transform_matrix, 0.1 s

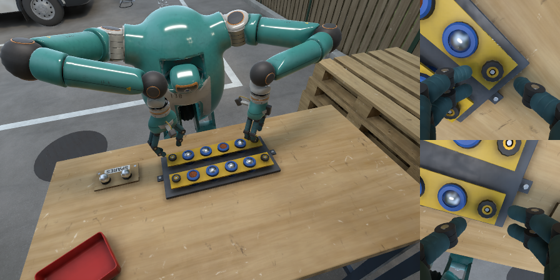R 374 -108 954, 0 -1 -100, 36 -93 1, 45, tips 0 -35 146, 12 27 147, -12 27 147. L 370 203 930, 0 0 -100, -67 75 1, 46, tips 0 35 146, 12 -28 147, -12 -28 147. Base. Camera 924 -73 1493, -70 14 -70, 24 97 -5
right matrix: 0.935 0.355 -0.001 0.374 0.355 -0.935 -0.009 -0.108 -0.004 0.008 -1.000 0.954; gripper: 0.045; thumb: 0.000 -0.035 0.146; index: 0.012 0.027 0.147; middle: -0.012 0.027 0.147
left matrix: -0.746 -0.666 -0.005 0.370 -0.666 0.746 0.005 0.203 0.000 0.007 -1.000 0.930; gripper: 0.046; thumb: 0.000 0.035 0.146; index: 0.012 -0.028 0.147; middle: -0.012 -0.028 0.147
base: 0.000 0.000 0.000

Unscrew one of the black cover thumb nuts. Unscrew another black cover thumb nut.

right matrix: 0.997 0.083 -0.003 0.375 0.083 -0.997 -0.008 -0.112 -0.003 0.007 -1.000 0.930; gripper: 0.039; thumb: 0.000 -0.030 0.145; index: 0.012 0.022 0.146; middle: -0.012 0.021 0.146
left matrix: -0.787 -0.617 0.004 0.370 -0.617 0.787 0.004 0.202 -0.006 0.001 -1.000 0.923; gripper: 0.040; thumb: 0.000 0.029 0.145; index: 0.012 -0.022 0.145; middle: -0.012 -0.022 0.145
